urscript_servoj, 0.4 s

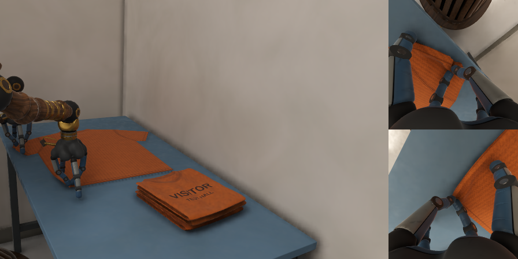R joints 90 44 -137 108 30 -75 48, 386 -256 824, 0 0 -100, 100 0 0, 0, tips 0 -4 178, 115 0 177, 1 8 177, -115 0 177. L joints 5 -33 -1 117 0 -84 -5, 282 254 825, 0 0 -100, -100 0 0, 0, tips 0 6 180, 115 0 177, 0 -12 180, -115 0 177. Torso joints 613. Base. Camera 21 -1631 1489, 53 79 -30, 84 -54 7
servoj([1.5649, 0.7726, -2.3899, 1.8886, 0.5163, -1.3076, 0.8392]) # right
rq_move(255) # right
set_thumb([0.000, -0.004, 0.178]) # right
set_index([0.115, 0.000, 0.177]) # right
set_middle([0.001, 0.008, 0.177]) # right
set_ring([-0.115, 0.000, 0.177]) # right
servoj([0.0932, -0.5675, -0.0105, 2.0357, -0.0046, -1.4671, -0.0852]) # left
rq_move(255) # left
set_thumb([0.000, 0.006, 0.180]) # left
set_index([0.115, 0.000, 0.177]) # left
set_middle([0.000, -0.012, 0.180]) # left
set_ring([-0.115, 0.000, 0.177]) # left
set_torso([0.613])
set_base([0.000, 0.000, 0.0000])

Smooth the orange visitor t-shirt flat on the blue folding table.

servoj([1.5963, 0.8055, -2.4247, 1.9661, 0.5094, -1.3352, 0.8707]) # right
rq_move(254) # right
set_thumb([0.000, 0.026, 0.156]) # right
set_index([0.115, 0.000, 0.178]) # right
set_middle([0.000, -0.030, 0.145]) # right
servoj([0.0923, -0.6146, -0.0066, 2.1008, -0.0025, -1.4861, -0.0882]) # left
set_thumb([0.000, -0.026, 0.156]) # left
set_middle([0.000, 0.032, 0.144]) # left
set_base([0.000, 0.000, -0.0002])
